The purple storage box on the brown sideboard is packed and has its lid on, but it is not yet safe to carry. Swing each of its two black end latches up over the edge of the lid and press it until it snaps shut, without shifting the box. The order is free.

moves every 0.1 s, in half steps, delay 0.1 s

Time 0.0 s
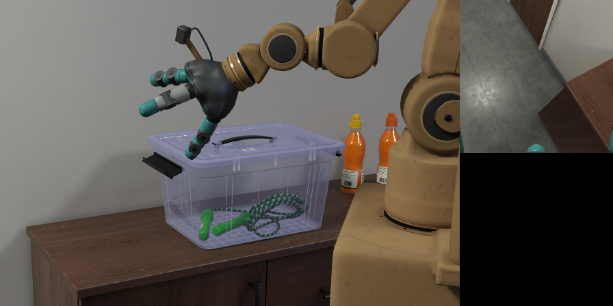C514 R477557542415552510528527592133t500420620i570540620m430540620e598461527

hold
R498500511504502495500t500504500i497498500m503498500
R496500529508506487500t500507500i494496500m506496500
R492502549513510479500t500510500i491495500m509495500
R490504567516512473500t500503501i496498501m504498501
R486506579514512467500t500512502i484491503m516491503
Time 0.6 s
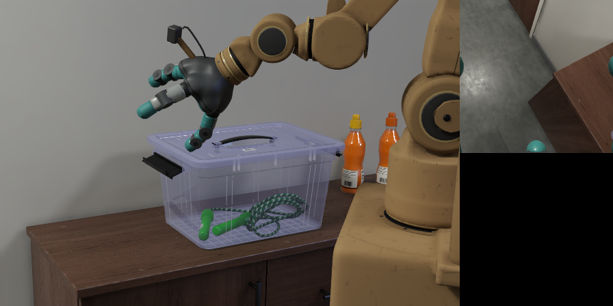C514 R476558549422560518534517592123t500428620i562536620m438536620e598461527

R485506589513510465500t500501499i500500499m500500499
R483506598512508463500t500501498i500500498m501500498
R483508605509508463500t500500499i499499499m501499499
R481510609507506467500t500513501i484491500m516491500
R481512612504504471500t500499500i502501499m498501499
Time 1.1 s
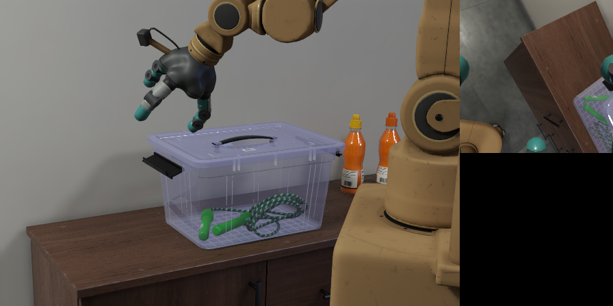C514 R473560574447579529543496590113t500431620i558533620m443533620e586460528

R482512610503502476500t500497500
R482512610502500482500
R482514610504500485500t500497499
R482516610507500488500
R482518610511502491500
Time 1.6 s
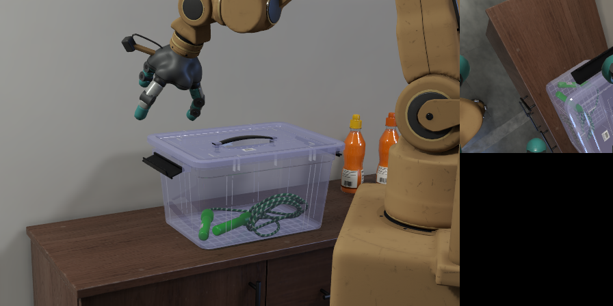C514 R468563603462587531542486590116t500431620i559534620m441534620e568463539

R483518608514502493500
R485520607521504491500
R483522608526506488500
R481526604528510484500
R482528599528514481500
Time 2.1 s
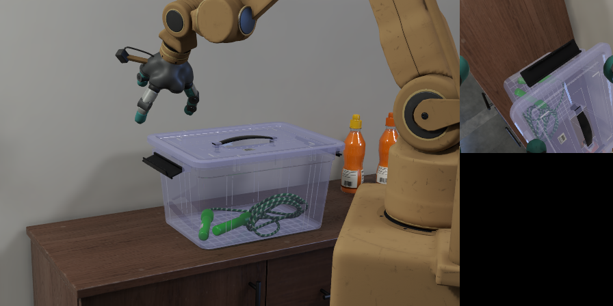C514 R464569632472584546542468585117t500431620i560535619m440534619e554469552

R483528590528516477500
R485526582525516473500
R487526574523518473500
R488528565522518471500
R488530558518520469500
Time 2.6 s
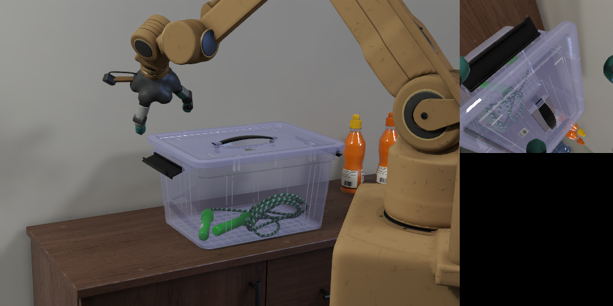C514 R461577655498575566543441569118t500431620i560535619m440535619e537483564

R488530554515520468500
R489530548513520469500
R490532543511522469500
R492532534509520470500
R492528527505516475500
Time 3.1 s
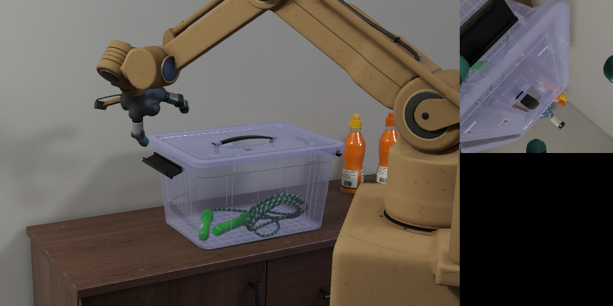C514 R458585668531564570534423554118t500431620i560535619m440535619e522504573

R497516517504510485500
R500506507
hold
R502500499500500500500
hold
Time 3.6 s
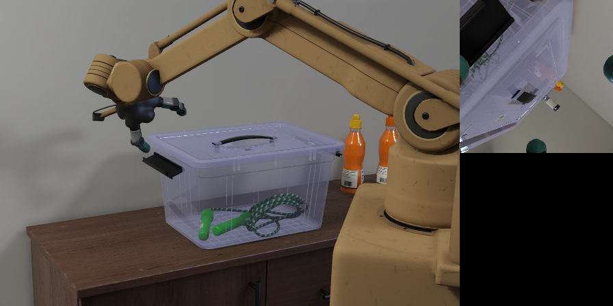C514 R458588671541559570530419550118t500431620i560535619m440535619e517516577

R506528498503500498500
R516570499510500493500
R516590499513500491500
R510582501510500493500
R517564511507500496500
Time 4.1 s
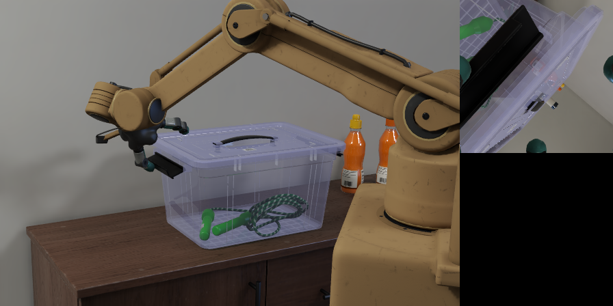C514 R460602671543552573526415545117t500431620i560535619m440535619e514523578

R525538512
R532518515
R534504518
R523490513500500500500
R507480503i498499501
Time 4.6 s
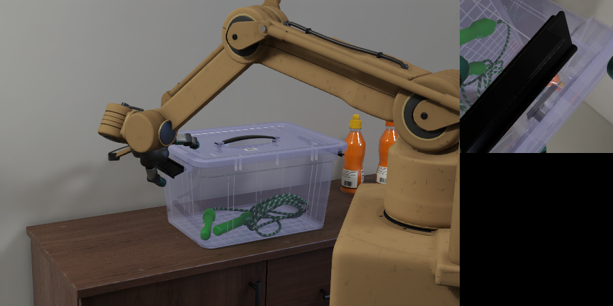C514 R466609674544550575525413543119t500431620i562536619m440535619e514528581

R494470494i497498501
R490464492i498499501
R495460496
R504460502
R511464505
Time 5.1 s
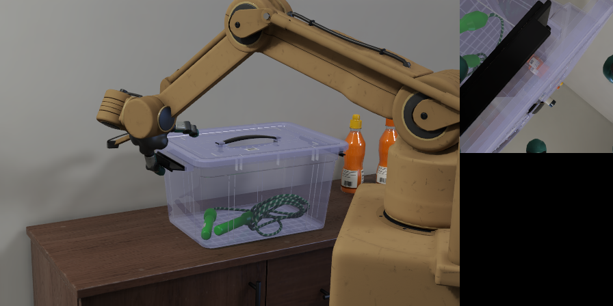C514 R465601674544550574525414543118t500430619i560535620m440535619e516523579

R513470508
R513476508
R514482507
R513488506t500503501
R511494505
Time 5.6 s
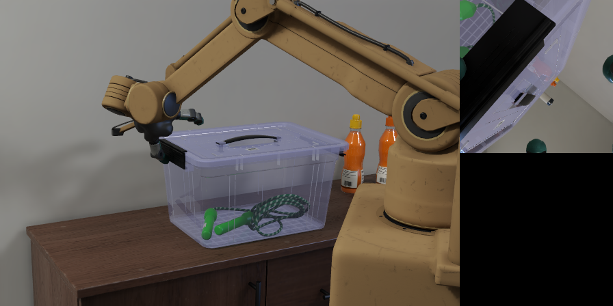C514 R468595675544550574526414544119t500428619i560534620m440535619e518517579

Rt500504501
hold
Rt500505501
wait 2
R499490498t500505501
R492476496
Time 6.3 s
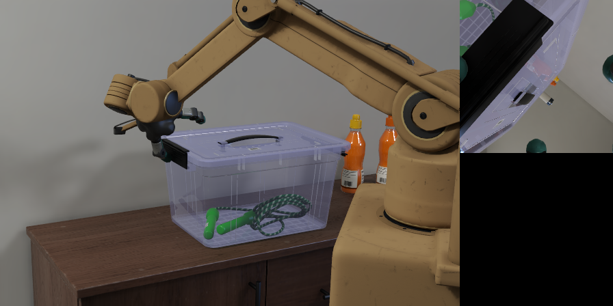C514 R469594676544551574526414544118t500430619i560534620m440535619e519516580

R488462493499498506500t500505501
R490456492495494518500t500502501
R501452497492490527500t500499500
R512452504488488532500t500497499
R526458514484488534500t500497499
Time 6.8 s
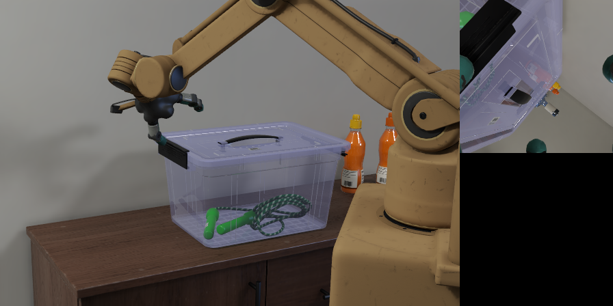C514 R467584675533559574535420548116t500433620i560534620m440535619e523506577

R543466524482490534500
R562474535478490532500
R579482543477490530500
R592486547477492530500
R599488547476494528500
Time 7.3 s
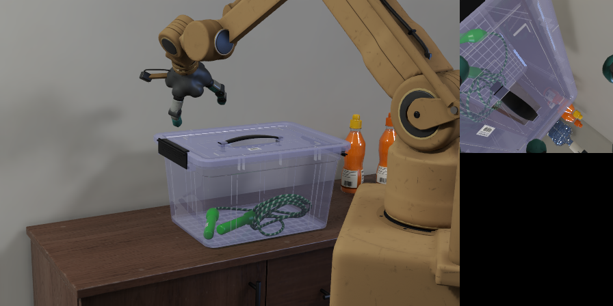C514 R482577683507577563550443565117t500431619i560534620m440535619e540489577

R603488547476494526500
R604490544477494523500
R604492541479496519500
R603492539481496518500
R605494538483496518500
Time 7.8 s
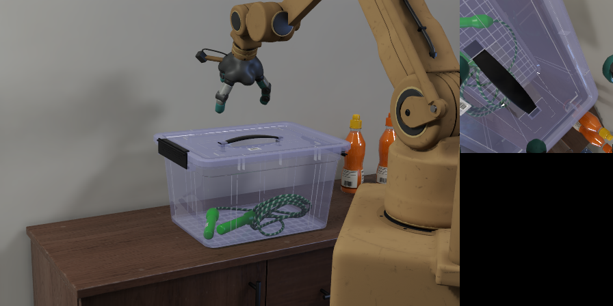C514 R509574694486588546557469576117t500431619i560534620m440535619e558483582

R605494535487496521500
R605496535490498521500
R605498535492498524500
R605504538493496529500
R604508541492494532500
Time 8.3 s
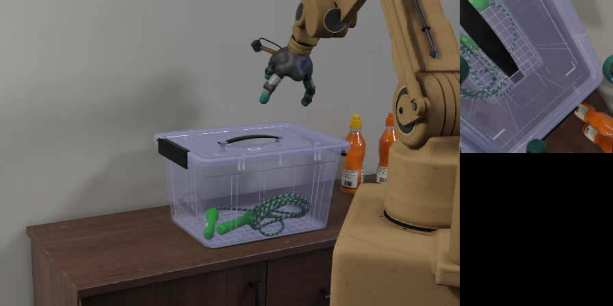C514 R537573703467587536558489580117t500431619i560534620m440535619e572483587

R599514544492494534500
R593518546491494537500
R586522546488494537500
R577526543486492536500
R562532535484490534500
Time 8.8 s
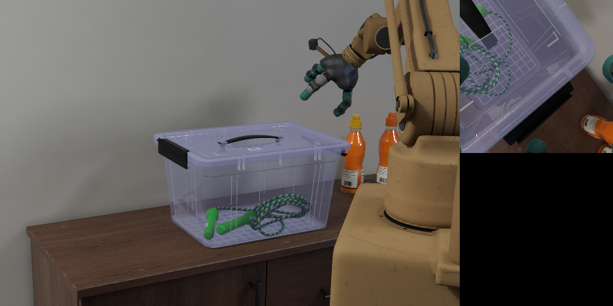C514 R561578715438574526553515583117t500431619i560534620m440535619e588495600

R549538527483490533500
R535538520481492529500
R523534513482492524500
R512524507488494515500
R503510501496496508500
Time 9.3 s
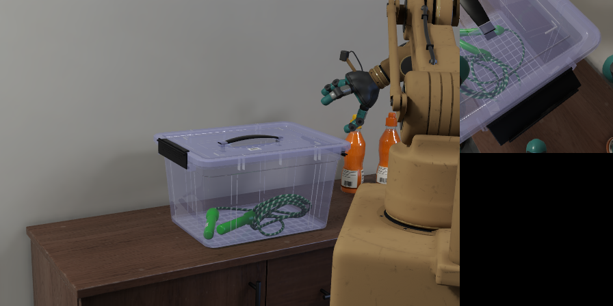C514 R572587721420558511539539583117t500431619i560534620m440535619e599520613

hold
hold
R501504502
R506528506500500507500
R507554507500500514500
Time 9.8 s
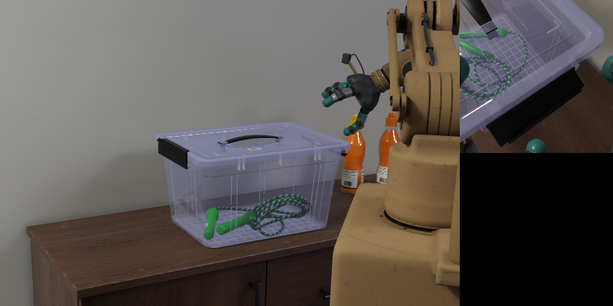C514 R572588721418556509537541583117t500431619i560534620m440535619e600524614

R505568504501500516500
R498566497502500511500
R485550488
R473532482
R465514480500498500500
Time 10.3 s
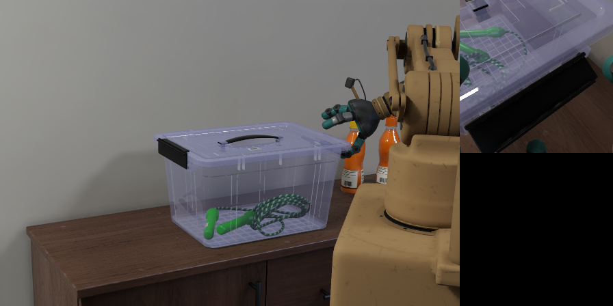C514 R571604720413548510534544583117t500431619i560534620m440535619e601538617

R469498482
R487484492
R503474501
R511468505
R508464504
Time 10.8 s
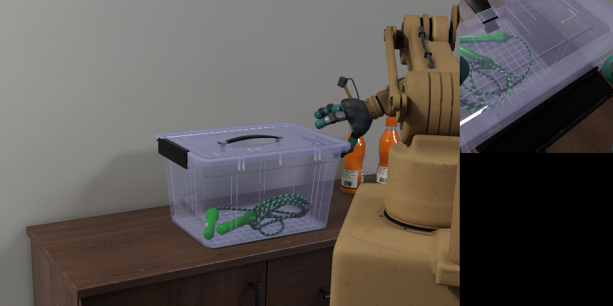C514 R567601718413548509533544584118t500431619i560534620m439535619e599533617

R503460501
R498460497
R491466494m501499501
R487472492
R486480493
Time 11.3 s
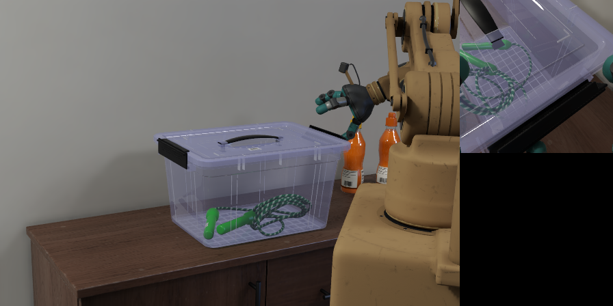C514 R567593718413548509533544584118t500431619i560534620m439535619e599526615

R486486493
R489492495
R495496496
R498498497
hold
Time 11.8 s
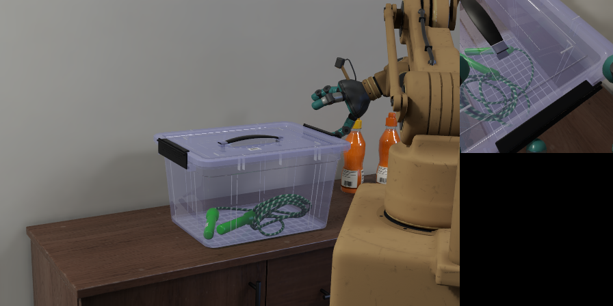C514 R564589716413548509533544584117t500431619i560534620m440535620e597522614

Rm500500499
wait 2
R493500497
R487500494
R483498492
R483498492m502499501
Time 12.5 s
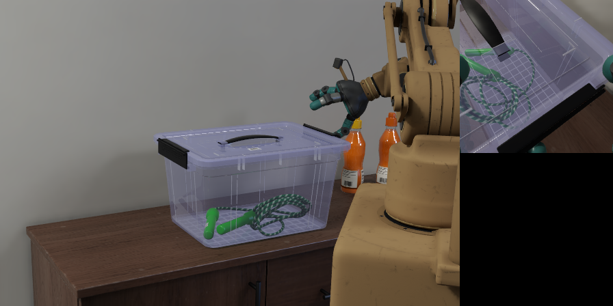C514 R562590716413548509533544584119t500431619i560534620m438536618e597521614

R484498494
R485498496m504498502
hold
R493498497m505497502
Rm505497502
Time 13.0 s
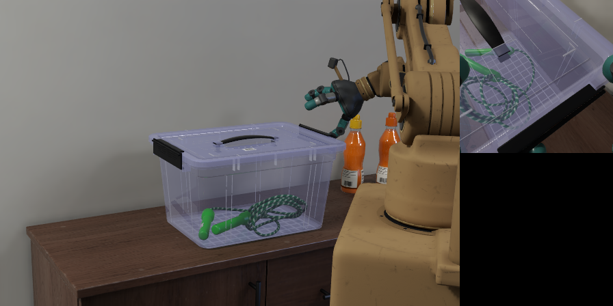C514 R559589715413549509533543584119t500431619i560534620m437536619e595520613

Rm506497502
Rm506496502
hold
Rm507496502
hold
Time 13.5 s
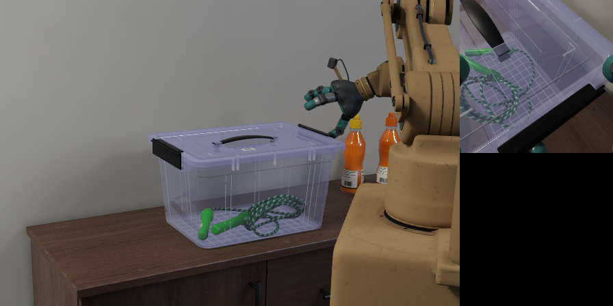C514 R559590715413548509533543584119t500431619i560534620m438536619e595519613

R500498500t500498500i502501500m506497502
R507496503t500495500i505503500m502499502
R514492507500502500500t500492500i508504499m498501502
R521474510498506494500t500492501i508505500m496502502
R523454509498510482500m493504500
R523432502497514473500t500496500m494503499
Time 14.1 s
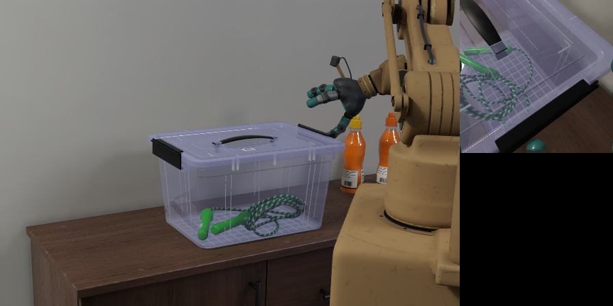C514 R562587716414550510535543583130t500423620i567539620m437537621e596519613

R523414494494516470500
R521404484493518468500
R514402478494518470500m499500499
R508414476495514474500
R504432478494510480500
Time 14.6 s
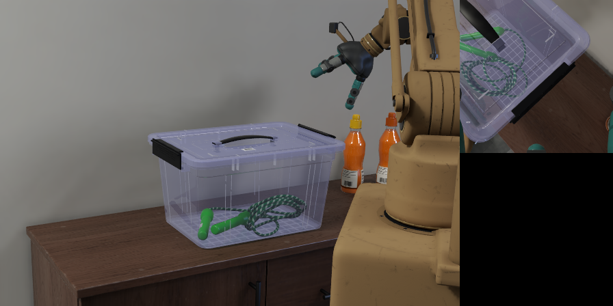C514 R567566714432571518557536574133t500419620i570540620m431540620e593497601

R503460486497506488500
hold
hold
hold
hold
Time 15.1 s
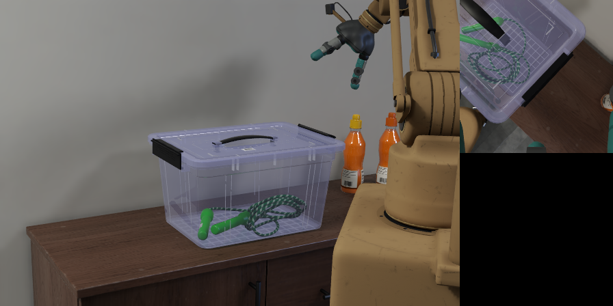C514 R568556711440578519564531570133t500419620i570540620m433539621e591490595

hold
hold
hold
hold
hold
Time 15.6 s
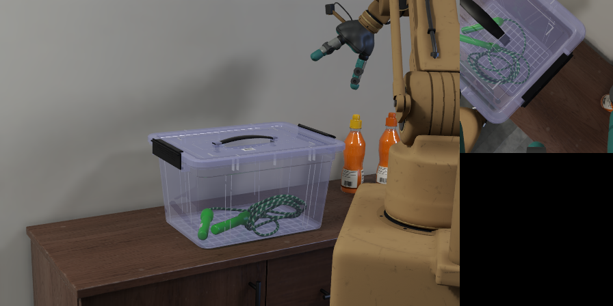C514 R568556711440578519563532571133t500419620i570540620m433539621e591490595

hold
hold
hold
hold
hold
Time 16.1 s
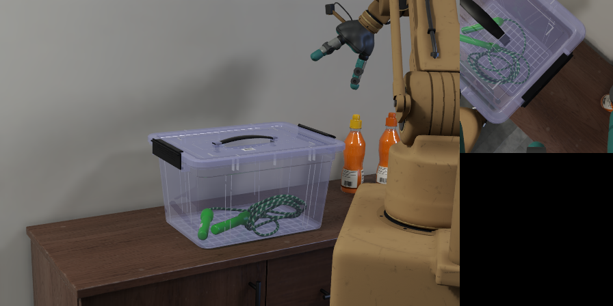C514 R568556711440578519563532571133t500419620i570540620m433539621e591490595

done
